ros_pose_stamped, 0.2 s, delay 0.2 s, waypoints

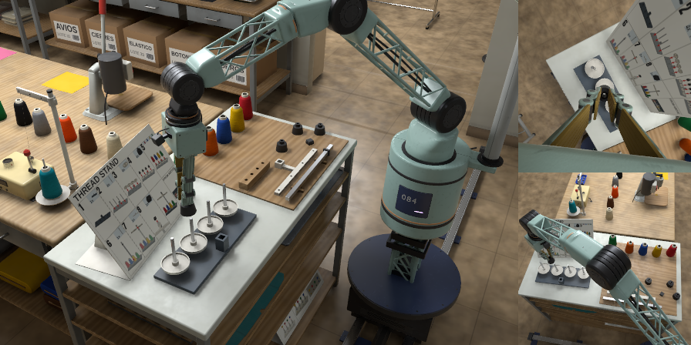R 854 -497 236, 5 -4 -100, -56 -83 1, 19. Camera 1784 256 1155, -71 -40 -58, -48 88 0
pose: {position: {x: 0.8536, y: -0.4975, z: 0.2359}, orientation: {x: 0.955, y: -0.293, z: 0.029, w: 0.013}}
gripper: {position: 0.0186}

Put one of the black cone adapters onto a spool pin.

pose: {position: {x: 0.9321, y: -0.4945, z: 0.2194}, orientation: {x: 0.964, y: -0.264, z: 0.041, w: 0.011}}
gripper: {position: 0.0000}
